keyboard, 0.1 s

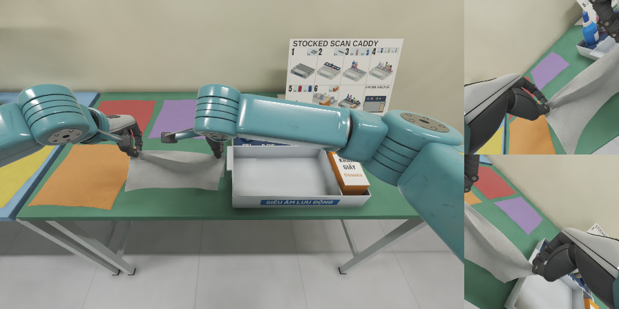R -35 393 360, 0 100 0, 1 0 100, 0, tips 14 33 124, 21 44 124, 8 50 125. L -239 392 349, 0 100 -1, 0 -1 -100, 0, tips 17 -45 123, 20 -60 124, 2 -48 124. Base. Head 0 49. Camera 577, 0 75 66, 100 0 0

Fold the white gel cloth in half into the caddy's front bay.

R> d6 r3 s7 L> d6 r2 s7
